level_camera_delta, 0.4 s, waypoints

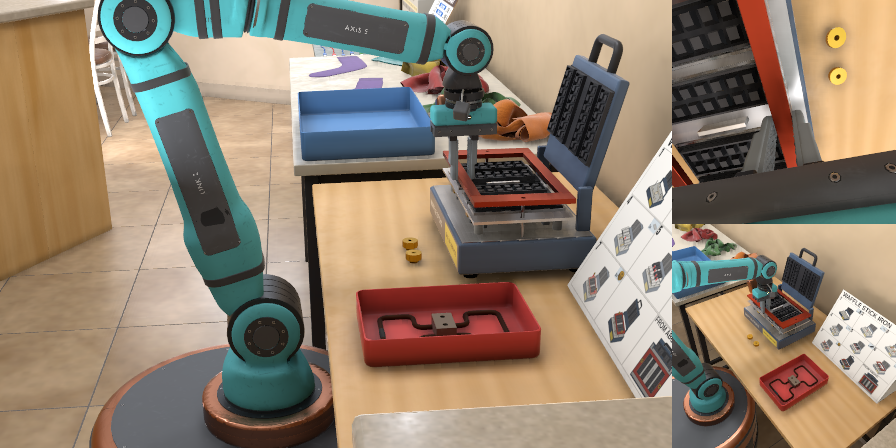R 211 495 1566, 0 100 0, -100 0 -6, 19. Camera 639, -1 35 94, 100 3 0

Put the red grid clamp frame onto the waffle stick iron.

R501517500500500499481
